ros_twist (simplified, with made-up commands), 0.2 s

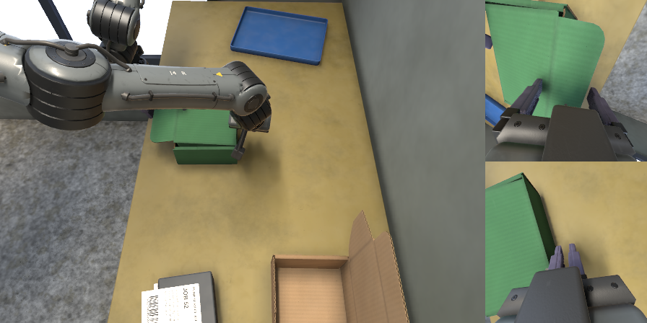R 599 -54 73, 1 47 -88, 99 -11 -4, 14. L 376 -11 87, 33 1 -94, -94 -3 -33, 90. Base. Camera 591 -599 800, -1 51 -86, 100 2 0

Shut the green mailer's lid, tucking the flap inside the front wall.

right_twist: {linear: {x: -0.006, y: 0.055, z: -0.025}, angular: {x: -0.04, y: -0.18, z: 0.58}}
right_gripper: {position: 0.014}
left_twist: {linear: {x: 0.000, y: 0.000, z: 0.000}, angular: {x: 0.00, y: 0.00, z: 0.00}}
left_gripper: {position: 0.090}
cmd_vel: {linear: {x: 0.000, y: 0.000}, angular: {z: 0.00}}
